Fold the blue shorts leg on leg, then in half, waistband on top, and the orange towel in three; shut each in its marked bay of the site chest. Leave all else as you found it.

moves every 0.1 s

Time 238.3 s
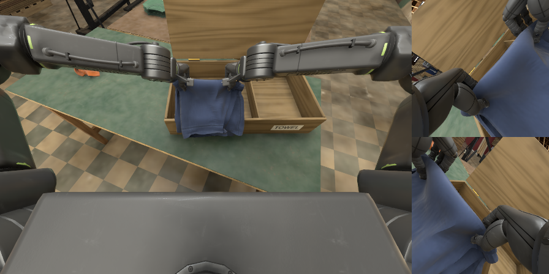C562 R520593354497599513473487595003t514525604i518542606m503540606r489539603l477540592e597532297 L480593353503599513475513404003t513475604i518460605m503461606r489461603l477460592e405528298 E500562

R500510524 L499511524
R500511525e490506508 L499511524e509506508
R500511524e489507509 L500511524
R501511524e488506509 L500511524
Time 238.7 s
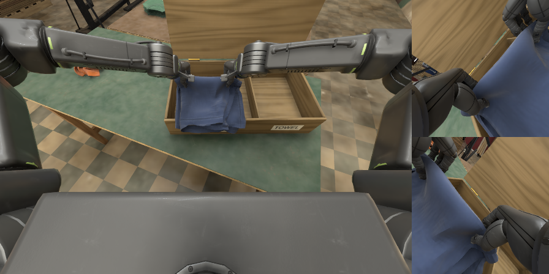C562 R520597362497599513473486595003t514525604i518542606m503540606r489539603l477540592e593534300 L480597362503599513475513404003t513475604i518460605m503461606r489461603l477460592e408531301 E500562

R500511524e488507509 L500511524
R500511524e487507509 L499511524
R500511524 L499511524
R500512523 L499512523
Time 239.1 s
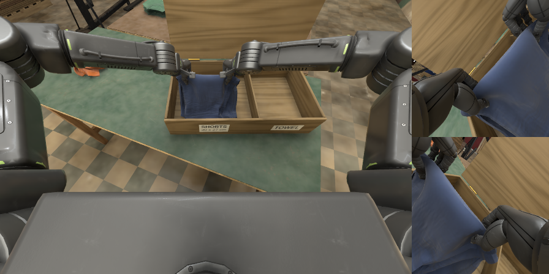C563 R520601371497599513473486595003t514525604i518542606m503540606r489539603l477540592e589537303 L480601371503599513475513404003t513475604i518460605m503461606r489461603l477460592e412533303 E500562

R500512523 L499512523
R500512522 L500513523
R500513522 L499513523
R500513523 L499513523
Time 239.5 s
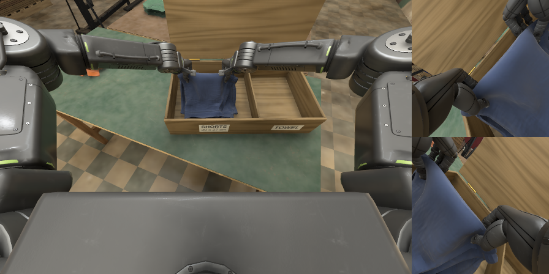C563 R520606380497599513473486595003t514525604i518542606m503540606r489539603l477540592e585540306 L480606379503599513475514404003t513475604i518460605m503461606r489461603l477460592e416537306 E500562

R500514523 L499514522
R500514523 L500515522e519511508
R500516521e481513508 L500516522
R500516520e480514508 L500516521
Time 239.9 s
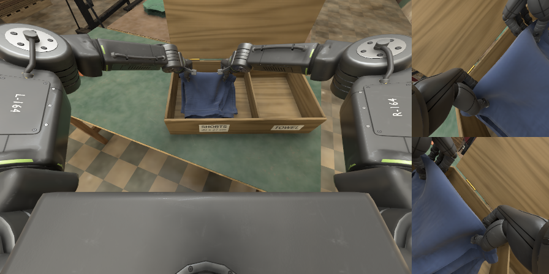C563 R520612388497599513473487595003t514525604i518542606m503540606r489539603l477540592e579545308 L480612387503599513475513404003t513475604i518460605m503461606r489461603l477460592e422541309 E500562

R500517518e481513507 L500517519
R500518516 L499519516
R500520514 L499519514
R500521513 L500521512
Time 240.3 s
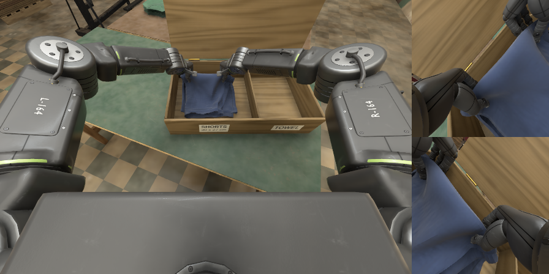C563 R520619394497599513473486595003t514525604i518542606m503540606r489539603l477540592e573549310 L480618393503599513475513404003t513475604i518460605m503461606r489461603l477460592e428547311 E500562

R500523512 L500522511
R500524510 L500524510
R500524508 L499524509
R500521506 L499522506
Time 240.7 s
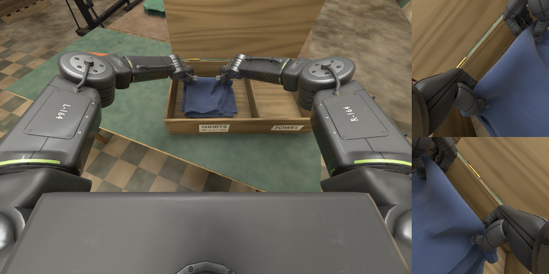C563 R520627398497599513473486595003t514525604i518542606m503540606r489539603l477540592e567557311 L480627397503599513475513404003t513475604i518460605m503461606r489461603l477460592e434555312 E500562

R500517503 L500517503
R501510501 L500509501
L500503499
R500500498
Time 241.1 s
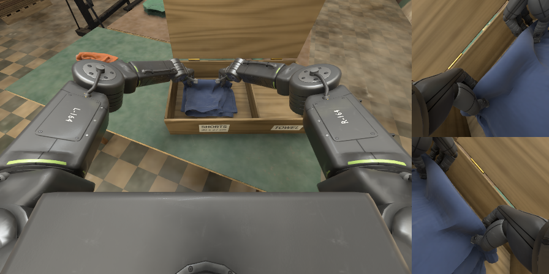C563 R520631399497599513473486595003t514525604i518542606m503540606r489539603l477540592e564561311 L480631399503599513475514404003t513475604i518460605m503461606r489461603l477460592e437559312 E500562

hold
hold
hold
R501501500497500500500 L499502500498499500500
R500504501495500499500 L500504501495500501500
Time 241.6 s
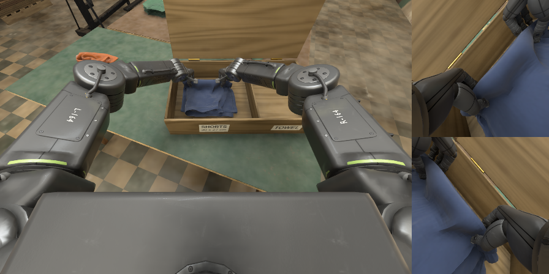C563 R520631400497599512473488596003t514525604i518542606m503540606r489539603l477540592e563561312 L479631399503599512476512404003t513475604i518460605m503461606r489461603l477460592e437559312 E500562

R500506502493500498500 L500506502493500502500
R500506502493500498500 L500506502493500502500
R500506502493500498500 L500506502493500502500
R500506500494500498500 L500506501493500501500
